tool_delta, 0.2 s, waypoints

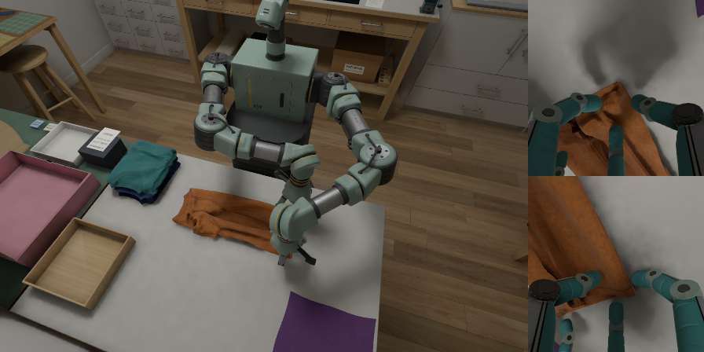R 98 827 447, -5 98 -18, 97 9 21, 40, tips 0 -28 147, 24 14 146, -24 14 146. L 67 829 320, 4 99 10, -29 11 -95, 39, tips 0 28 147, 24 -14 146, -24 -14 147. Base. Camera 863, 0 81 59, 100 0 0

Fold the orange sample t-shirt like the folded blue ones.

R500501516500500498472t500515496i484491494m516490494 L495501517499499500490t500496500i497502501m503502500 B500500500
